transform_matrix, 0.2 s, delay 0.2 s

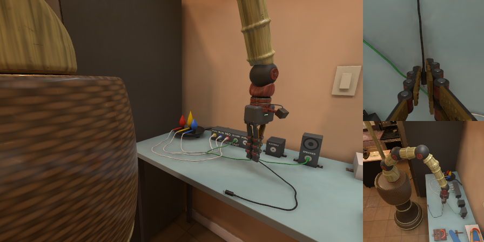R 543 -306 58, 0 0 -100, -87 49 0, 9. Base. Camera -72 -387 322, 82 52 -24, 54 -84 0
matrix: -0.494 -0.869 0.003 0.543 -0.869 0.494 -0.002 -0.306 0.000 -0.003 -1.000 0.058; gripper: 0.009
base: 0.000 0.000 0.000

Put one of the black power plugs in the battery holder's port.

matrix: -0.932 -0.363 -0.003 0.596 -0.363 0.932 0.001 -0.328 0.003 0.002 -1.000 0.066; gripper: 0.000
